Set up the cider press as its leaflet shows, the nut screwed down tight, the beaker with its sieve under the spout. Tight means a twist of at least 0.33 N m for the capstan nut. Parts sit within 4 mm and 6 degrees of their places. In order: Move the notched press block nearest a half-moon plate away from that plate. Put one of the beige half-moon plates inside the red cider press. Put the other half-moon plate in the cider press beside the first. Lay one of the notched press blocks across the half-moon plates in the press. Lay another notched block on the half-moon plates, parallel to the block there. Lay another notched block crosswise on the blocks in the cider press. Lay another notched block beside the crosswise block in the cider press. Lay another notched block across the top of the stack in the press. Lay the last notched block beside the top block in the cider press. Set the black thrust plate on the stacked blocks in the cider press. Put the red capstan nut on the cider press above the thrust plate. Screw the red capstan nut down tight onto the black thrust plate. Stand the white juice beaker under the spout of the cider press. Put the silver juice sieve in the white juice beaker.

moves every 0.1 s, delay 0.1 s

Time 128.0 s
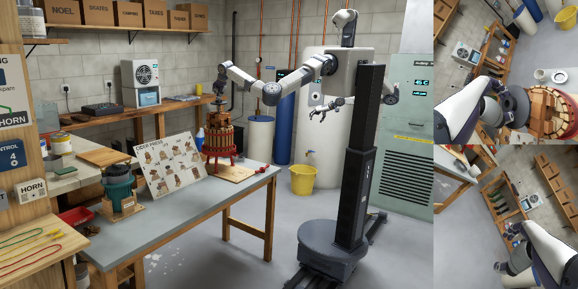C518 R690639848480591537405473516060t515509625i524584626m506584625r490540566l479540559e793585788 L506583737478597499509501400032t516476624i524428625m506429625r490457556l478458550e575565666

L501499500499500501500
L502500500
L502502500
L501503499
L500504499
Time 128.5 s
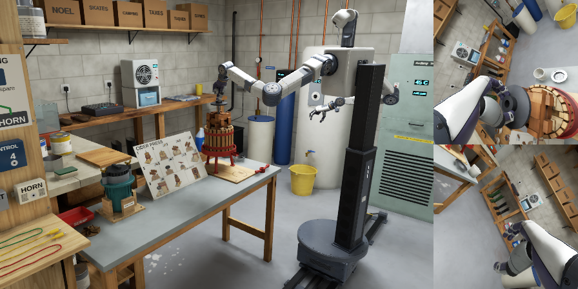C518 R690639848480591537405473516060t515509625i524584626m506584625r490540566l479540559e793585788 L507585737477597498509500400032t516476624i524428625m506429625r490457556l478458550e575565665

L501503500
L501503500
L501503500
L501503500
L501503500
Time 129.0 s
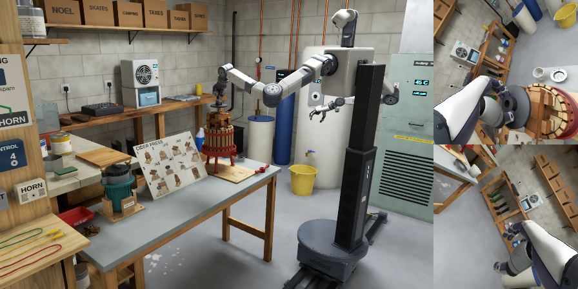C518 R690639848480591537405473516060t515509625i524584626m506584625r490540566l479540559e793585788 L506588737477597498509500400032t516476624i524428625m506429625r490457556l478458550e576567665

L501504500
L501504500
L501503500
L501503500500500501500
L501503500
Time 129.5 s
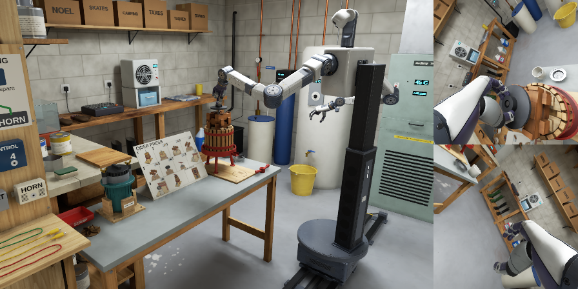C518 R690639848480591537405473516060t515509625i524584626m506584625r490540566l479540559e793585788 L506591737477597498509500400032t516476624i524428625m506429625r490457556l478458550e576568665

L502503500
L501503500
L501503500
L501503500t500480494i499510498m499511496
L501503500
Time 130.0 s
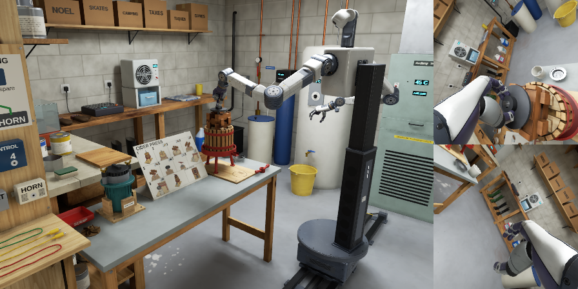C518 R690639848480591537405473516060t515509625i524584626m506584625r490540566l479540559e793585788 L506594737476597498509500400032t516476624i524428625m506429625r490457556l478458550e577569665

L501503500
L501503500
L501503500
L501503500
L502503500
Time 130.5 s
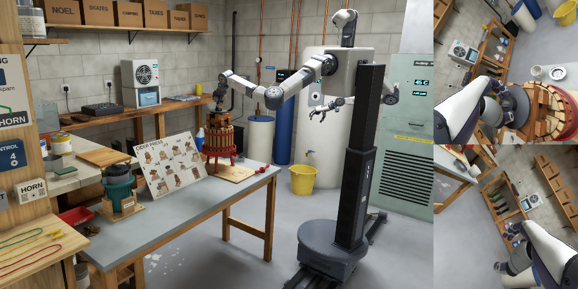C518 R690639848480591537405473516060t515509625i524584626m506584625r490540566l479540559e793585788 L506596737476597498509500400032t516476624i524428625m506429625r490457556l478458550e578570665

hold
hold
L501498500
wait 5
L500500500t500488497i499506499m500507498
Lt500498500i500501500m500501500
Lt500502500i500498500m500498500
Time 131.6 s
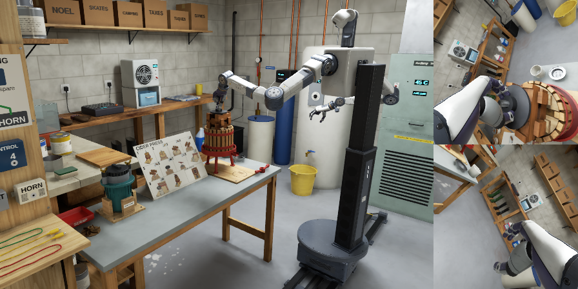C518 R691639848480591537405473516060t515509625i524584626m506584625r490540566l479540559e793585788 L507597737476597498509500400034t516477624i524428625m505429625r490457556l478458550e578571665

Lt500503500i500496500m500496500
Lt500508500i500492500m500492500r500501501l500501501
Lt500508500i500494500r500501502l501503503
Li500498500m501497500r500502506l500501504
Lt500502500r500501504l500501503
L500496500l501500505
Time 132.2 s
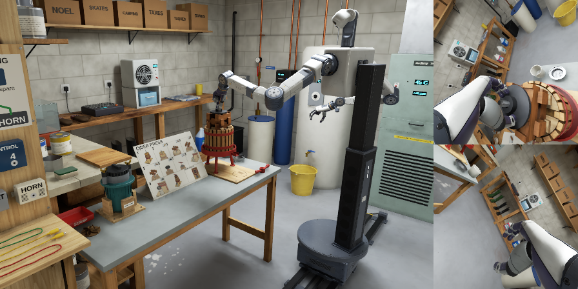C518 R691640848480591537405473516060t515509625i524584626m506584625r490540566l479540559e793585788 L507597737476597498509500400050t515485624i524420625m506420625r490459559l478460553e578571665

L500485500r500500502
L506478500l501500504
L519480500r500500502l500500502
L533490499t500504500i500496500m500496500r500500502
L546503498500497500500r500500502
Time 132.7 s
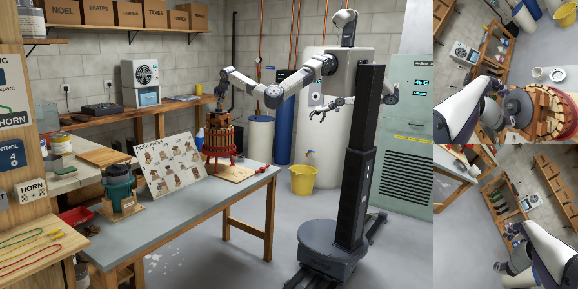C518 R690640848480591537405473516060t515509625i524584626m506584625r490540566l479540559e793585788 L510590737476597498509500400050t515486624i524421625m506421625r490459563l479461559e578568663

L553515497500494500500r500500502
L552526495500491501500e537529481
L547533495500489501500e540532486
L542538495499488501500e541530489
L539542495499487501500
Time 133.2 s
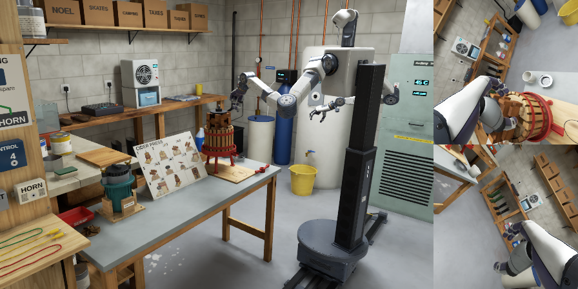C518 R691639848480591537405473516060t515509625i524584626m506584625r490540566l479540559e793585788 L538601736475597494523500403058t515490624i524417625m506417625r490459565l478461559e599583651

L537547495499486501500
L533548495499486501500
L530549495499486502500
L528552495499486502500e555526508
L526553494499486502500e556524513
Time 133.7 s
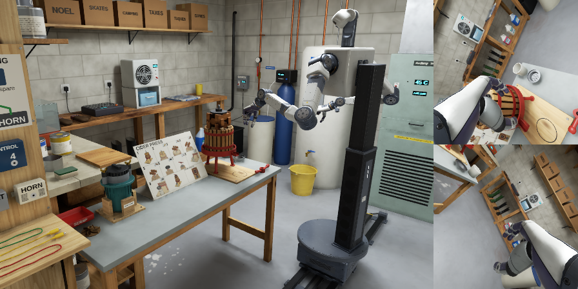C518 R691639848480591537405473516060t515509625i524584626m506584625r490540566l479540559e793585788 L556626733475596486548500412058t515490624i524417625m506417625r490459565l478461559e626597652

L523553494499486502500
L522553494499486502500
L521555494499487501500
L519555494499488501500e536508517
L518555494498489501500e518502507
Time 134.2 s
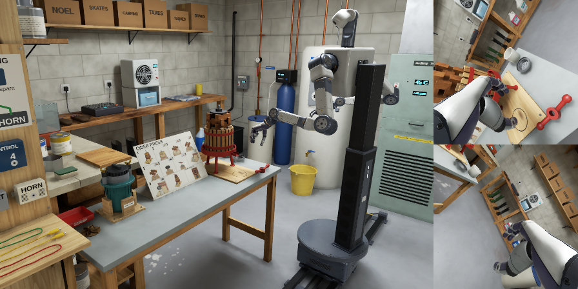C518 R691639848480591537405473516060t515509625i524584626m506584625r490540566l479540559e793585788 L567652730477595479567500426058t515490624i524417625m506417625r490459565l478461559e648604660

L518554493499490501500e506499500
L515547494499492501500e500500499
L510535496500495501500e498501501
L505523498
L502511499
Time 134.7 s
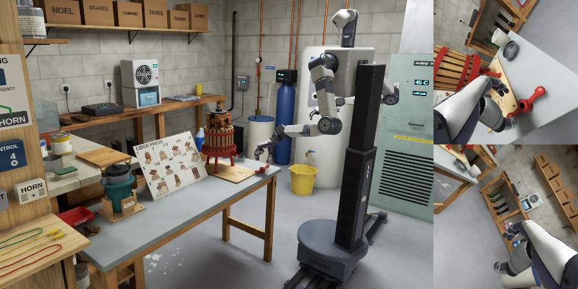C518 R691639848480591537405473516060t515509625i524584626m506584625r490540566l479540559e793585788 L576679727479594474578500438058t515490624i524417625m506417625r490459565l478461559e652605662

hold
hold
L500499500
hold
L500503500
L499511501499500500500e492501500
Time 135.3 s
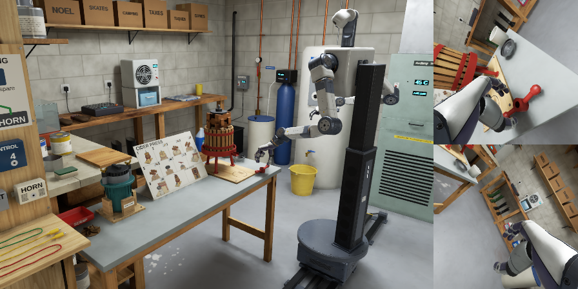C518 R691639848480591537405473516060t515509625i524584626m506584625r490540566l479540559e793585788 L576681727479594474578500438058t515490624i524417625m506417625r490459565l478461559e653606663

L499517501e488502501
L499519500e493503505
L500518500t500494500i500505500m500505500e498503507
L501513500
L500508500i500505500m500505500
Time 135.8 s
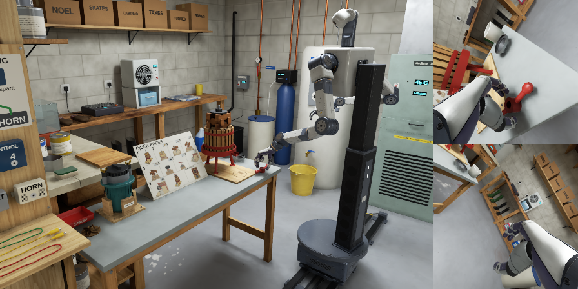C518 R691639848480591537405473516060t515509625i524584626m506584625r490540566l479540559e793585788 L576689727479594473578499438052t515487624i524420625m506419625r490459565l478461559e649607664

L500504500t500496500i500505500m500505500
Lt500499500i500501500m500501500
Lt500492499i499504499m500504499r500500499l500500499
Lt500496500i500505500m500505500r500500501l501500500
Lt500496500
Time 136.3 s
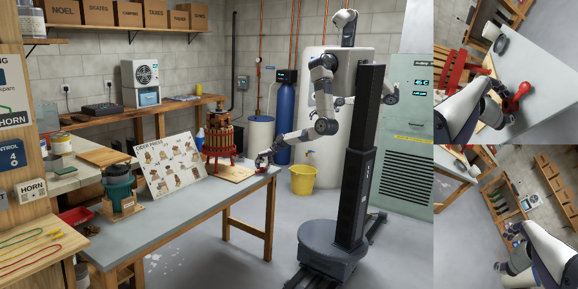C518 R691639848480591537405473516060t515509625i524584626m506584625r490540566l479540559e793585788 L576691727479594473578500438037t516479624i523427625m506427625r490459565l479461559e649607665

Lt499497500i500504500m500504500l500500501
Lt499497500i500505500m500505500
Lt499500500i500505500
Lt500498500i500501500m500501500
Lt501488498i499503499m500503499r500500498l501500498
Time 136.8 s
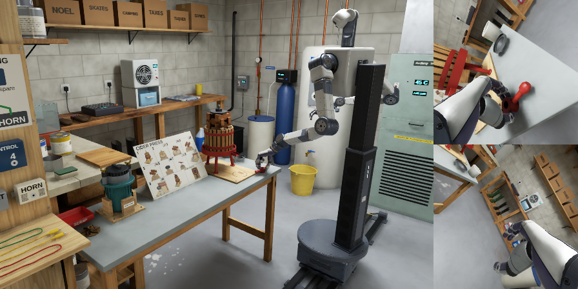C518 R691639848480591537405473516060t515509625i524584626m506584625r490540566l479540559e793585788 L576691727479594473578500438032t515478624i524432626m506431625r490459566l478461560e649607665

Lt502479495i499507498m500507497r500500497
Lt502477493i499510497m499509496r500500497l501500497
Lt502477493i499512497m499512496r500500497
Lt501483496i499509498m500509497r500500497l501500498
Lt501485496r500500497l500500498
Li499508498r500500497l500500498
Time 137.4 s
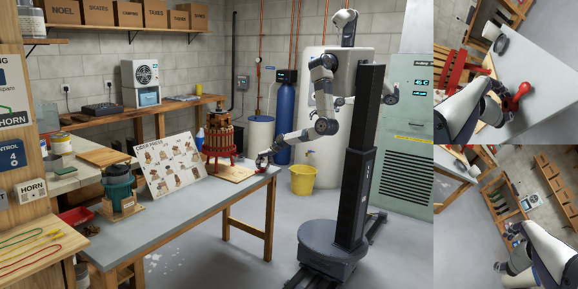C518 R691639848480591537405473516060t515509625i524584626m506584625r490540566l479540559e793585788 L576691727479594473578499438029t515475624i524432625m506431625r490460561l479461556e649607665

L500495500l500500498
L500482500t501484496m499508498r500499497l500499498
L498466501t501481495i499509498m499509497l500499498
L496451503500501500500t501479494i498510497m499510496r500499498l500499498
L493442504500502500500t501477493i498511497m500511496r500499498
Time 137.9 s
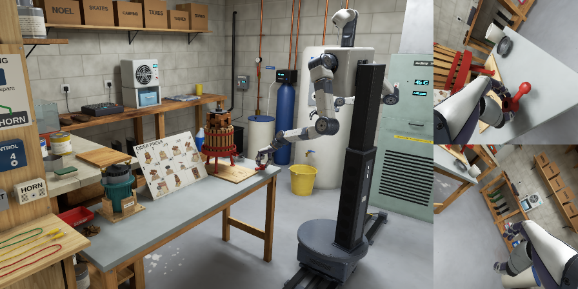C518 R690639848480591537405473516060t515509625i524584626m506584625r490540566l479540559e793585788 L576684727479594473578500438029t515475624i524432625m506431625r490459558l479460553e649606662

L489440506500503500500l500499499e478490481
L485441508500504500500r499499499
L481441509500504500500r499499499
L478441509500504500500
L476442508500504500500
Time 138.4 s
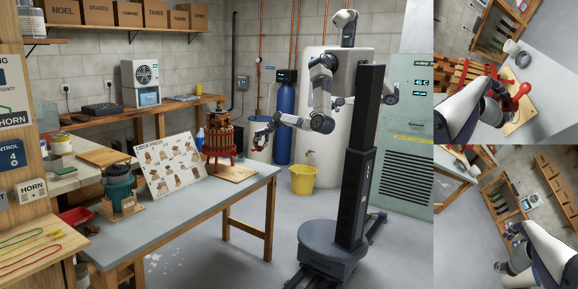C518 R690639848480591537405473516060t515509625i524584626m506584625r490540566l479540559e793585788 L569653730478594475575500433028t515475624i523432625m506432625r490458556l478458551e638601654

L474443507500504500500
L472444507500504500500
L471446506500504500500e454486504
L470447505500504500500
L467447505500505500500
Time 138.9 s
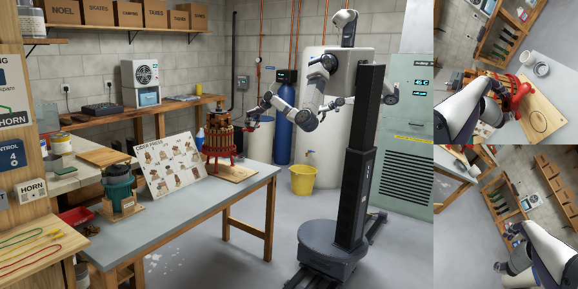C518 R691639848480591537405473516060t515509625i524584626m506584625r490540566l479540559e793585788 L555623734476594477569500428028t515475624i523432625m506432625r490457556l478458551e617596654

L466449504500505500500
L463450503500504500500
L462452503500503500500
L460454503500503500500
L457457503500504500500
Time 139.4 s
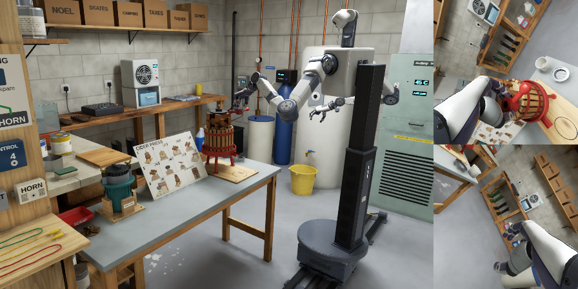C518 R691639848480591537405473516060t515509625i524584626m506584625r490540566l479540559e793586788 L536596735474594479563500422028t515475624i524432625m506432625r490457556l478458551e594584658

L454462503500504500500
L452472504
L456486505500502501500
L468502505
L483511504
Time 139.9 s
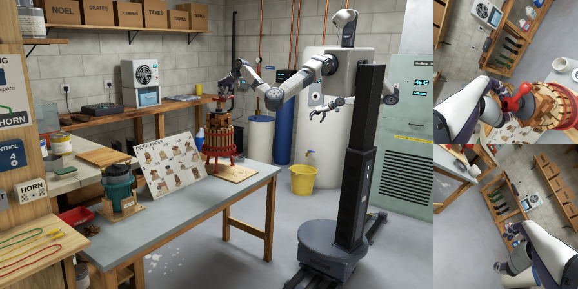C518 R690639848480591537405473516060t515509625i524584626m506584625r490540566l479540559e793586788 L511580737474594480559499419028t515475624i523432625m506432625r490457556l478458551e577571666

L494509502
hold
hold
hold
hold
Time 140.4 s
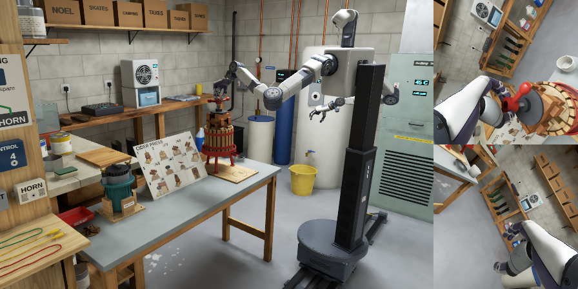C518 R691639848480591537405473516060t515509625i524584626m506584625r490540566l479540559e793585788 L507583738473594480558499419028t515475624i524432625m506432625r490457556l478458551e577571668

hold
L500500501
L500502501501499499500
L501503501
L501503500
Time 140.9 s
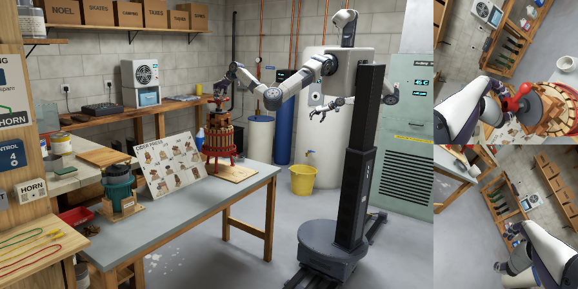C518 R691639848480591537405473516060t515509625i524584626m506584625r490540566l479540559e793585788 L507584738474595480559500419028t515475624i524432625m506432625r490457556l478458551e577572668

L501503500500499500500
L500504500
L500504500
L500504500
L500499500
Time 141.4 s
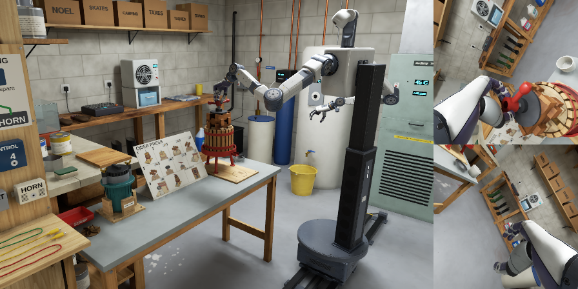C518 R691639848480591537405473516060t515509625i524584626m506584625r490540566l479540559e793585788 L507586738474594480560500420028t515475624i524432625m506432625r490457556l478458551e578573668

hold
hold
hold
hold
hold
L500499500500508500500
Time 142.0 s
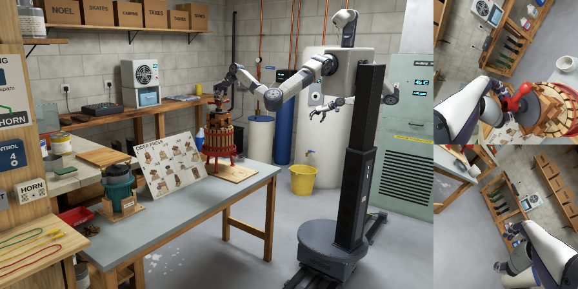C518 R691639848480591537405473516060t515509625i524584626m506584625r490540566l479540559e793585788 L507586738474595480560500420028t515475624i523432625m506432625r490457556l478458551e578573668

L500499499500516500500
L501499499500519500500
L501500499500519500500
L500500499500519500500
L500499499500519500500
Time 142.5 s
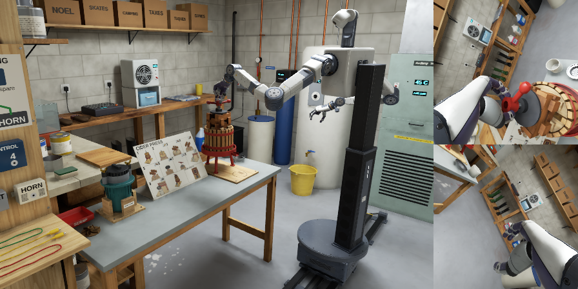C518 R691639848480591537405473516060t515509625i524584626m506584625r490540566l479540559e793585788 L507586738469594489531499405028t516475624i523432625m506432625r490457556l478458551e578570665

L500500499500519500500
L500500499501517500500t501483496i499508498m500509497
L500500499501511500500t500494499i500503499m500503499
Lt500501500i500499500m500499500
Lt500503500i500497500m500497500
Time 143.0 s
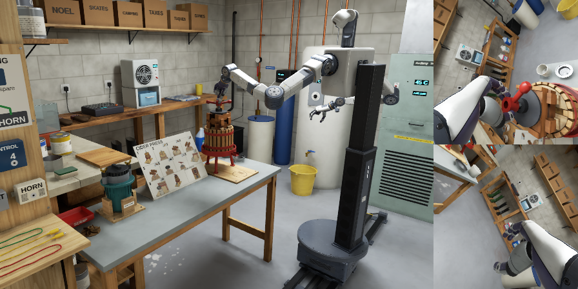C518 R691639848480591537405473516060t515509625i524584626m506584625r490540566l479540559e793585788 L507586738467594498508500400031t516477624i524431625m506431625r490457556l478458551e577569664

Lt500504500i500495500m500495500
Lt499509500i500491500m500491500r500500503l501502502
Lt499507500i500493500m500493500r500501503l501503503
Lt499504500r500502507l500501504
Lr500501503l500501503
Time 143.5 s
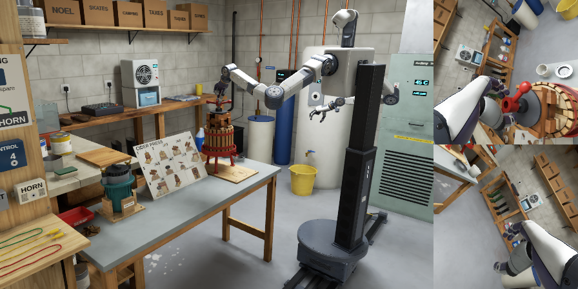C518 R691639848480591537405473516060t515509625i524584626m506584625r490540566l479540559e793585788 L507586738467594498508500400048t515485624i524422625m507422625r490459560l478461554e577569664

Lr500500502
L500499500r500500502l501500502
L500495500l501500502
L501489501500499499500r500500502
L505483507506491492500r500500502l500500502
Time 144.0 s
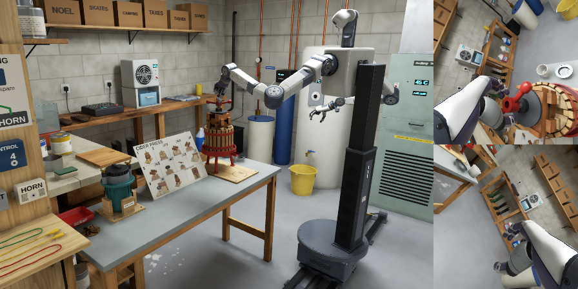C518 R691639848480591537405473516060t515509625i524584626m506584625r490540566l479540559e793585788 L507584738468595497508500400049t515485624i524422625m507421625r490459564l479461557e577568664

L509481514512483485500r500500502
L511487516515479481500
L511494515515480482500r500501501
L507498510510487489500l501500501
hold
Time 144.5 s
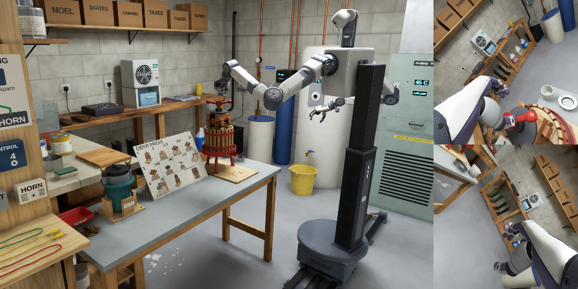C518 R691640848480591537405473516060t515509625i524584626m506584625r490540566l479540559e793586788 L513578746493599514540516410049t515485624i524422625m507421625r490460566l478461559e577572668

L500500500500500499500
hold
L500500500500500500500
hold
Lt500499500
Lt516494501i501489500m500496501r500500501
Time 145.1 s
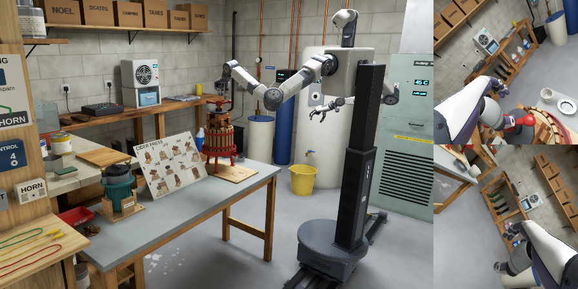C518 R691639848480591537405473516060t515509625i524584626m506584625r490540566l479540559e793585788 L513578746493599514541516410049t515485624i524422625m507421625r490460566l479461560e577572668

Lt542471493i502467495m500480502r500500517l500501504
Lt552450477i502450483m499457497r497473548l496493529
Lt534435460i502454476m498440482r493421545l487459544
Lt502439456i500474482m498455481r493403513l479423521
Lt485460472i500489490m499477485r496427482l485428495
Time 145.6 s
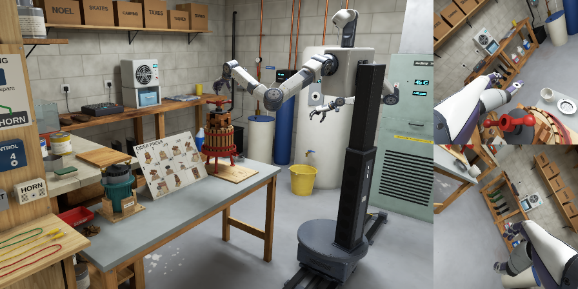C518 R691639848480591537405473516060t515509625i524584626m506584625r490540566l479540559e793585788 L513578746493599514541516410039t572415587i526364604m505359613r483387619l463420605e577572668

Lt490484488i500494494m499490491r500479488l495468489
Lt497501502i497507507m499502501r501498498l499492494
Lt497515511i491537524m499537518r501520511l500507505
Lt487528514i491570527m500587507r504568509l506535512
Lt475539507i496580512m502591469r506591475l516569494
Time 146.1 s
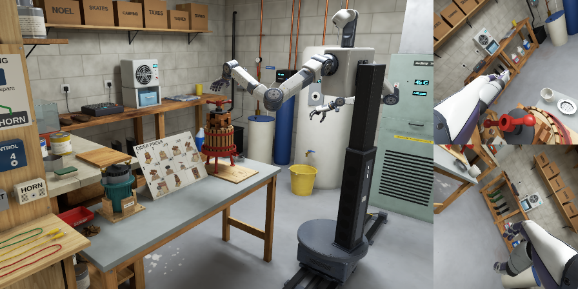C518 R691639848480591537405473516060t515509625i524584626m506584625r490540566l479540559e793585788 L513578746493599514541516410012t558408584i519384619m504378622r484377613l459389596e577572668

Lt469540495i500553500m503559453r505567451l517565464
Lt477529494i501521497m502518467r502525456l504536458
Lt488514495i500505499r501503481l506507475
Lt496504498m500501494r501500494l503499493
L500501500t497502498m500500496l501499497
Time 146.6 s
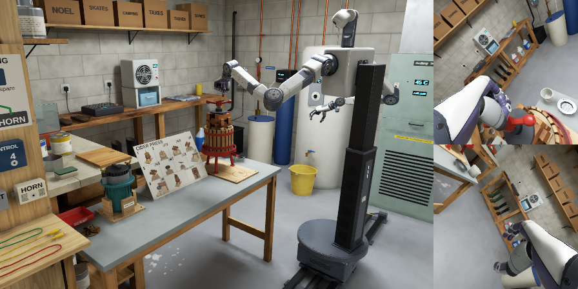C518 R691639848480591537405473516060t515509625i524584626m506584625r490540566l479540559e793585788 L513578746493599514541516410000t524454582i517449625m506456577r490460567l477462561e577572668

L499508500t497502498i500503499r500500499
L499516500t499502499
L501520499t499501499
L504519496
L507513492
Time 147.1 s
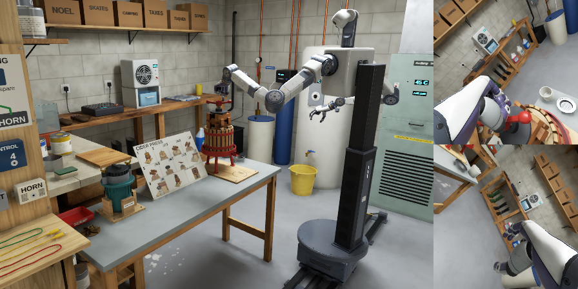C518 R691639848480591537405473516060t515509625i524584626m506584625r490540566l479540559e793585788 L513585745494599514541516410000t521456581i517452625m506456575r490460566l478461559e579575668

L509507487
L508502480
L505501473
L492501465
L477501462
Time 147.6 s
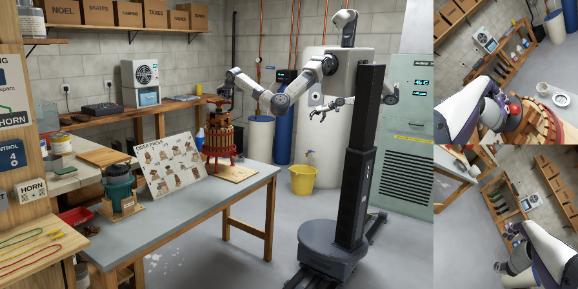C518 R691640848480591537405473516060t515509625i524584626m506584625r490540566l479540559e793585788 L516587735493599514541516410000t521456580i517450625m506456575r490460566l478461559e585578662

L461501474
L453501494i500503499
L457501518
L468500536
L490500547i500497501
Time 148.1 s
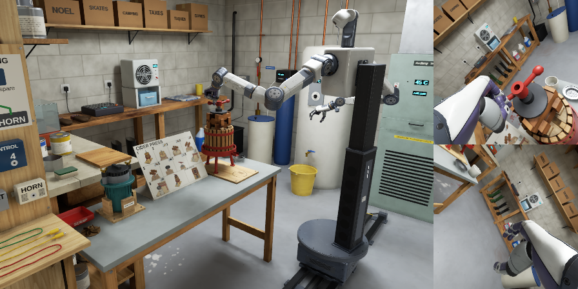C518 R690639848480591538405473516060t515509625i524584626m506584625r490540566l479540559e793586788 L497588731494599514541516410000t521456580i518456623m506456575r490460566l478461559e577571666

L512500547
L533501534i499496501
L545501516i499496501e517518485
L546501492
L539500473i499496501
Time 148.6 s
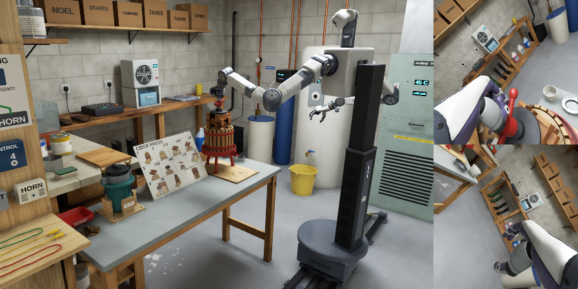C518 R690640848480591537405473516060t515509625i524584626m506584625r490540566l479540559e793585788 L508588748493599514541516410000t521456580i517450625m506456575r490460566l478461559e577574672

L521500459i499496501
L500500453i501504499
L477501459i501507498
L460501472i501508498
L452501495i501505498
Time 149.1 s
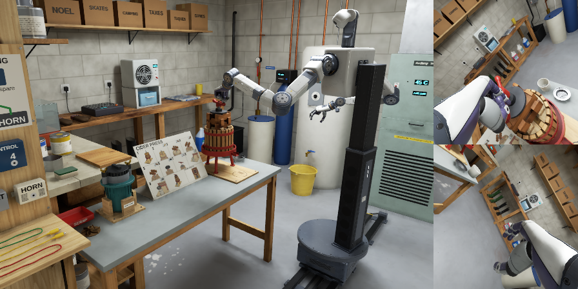C518 R691639848480591537405473516060t515509625i524584626m506584625r490540566l479540559e793585788 L508588727493599515541516410000t521456580i517451625m506456575r490460566l478461559e584574659

L454502516i500501499
L470501535i500500499
L489500546i499497501
L513500546i499495502
L531500536i499495502
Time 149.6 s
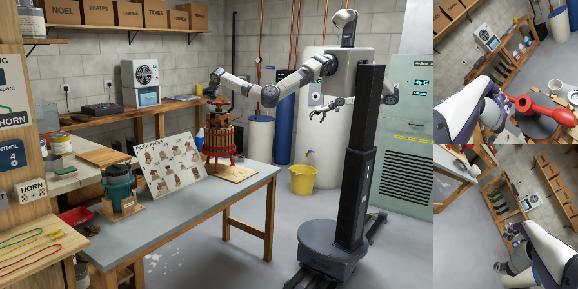C518 R690640848480591537405473516060t515509625i524584626m506584625r490540566l479540559e793586788 L497589743494599514541515410000t521456580i518454623m506456575r490460566l478461559e573570674

L544501516i500501500
L547501494i500499500e522514471
L538501473i500502499e526512466
L523501459i501507497
L500501454i502510496
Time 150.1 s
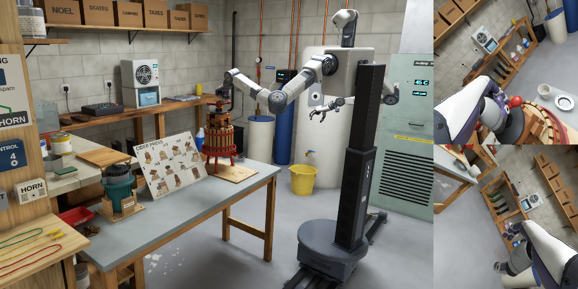C518 R691639848480591537405473516060t515509625i524584626m506584625r490540566l479540559e793585788 L516589741493599514541516410000t521456580i517450624m506456575r490460566l478461559e582575663

L479501458i502510496
L461501474i501504498
L453501493i501504498
L455500516i500503499
L467501534i500503499
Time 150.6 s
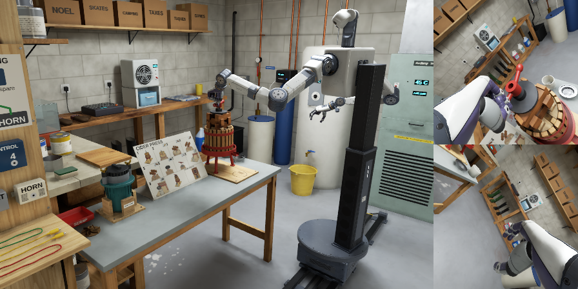C518 R691639848480591537405473516060t515509625i524584626m506584625r490540566l479540559e793585788 L499590729494599514541516410000t521456580i519464619m506456575r490460566l478461559e578569664

L488500545
L510500547
L532501536
L546501520i500499501
L547501495i500498501
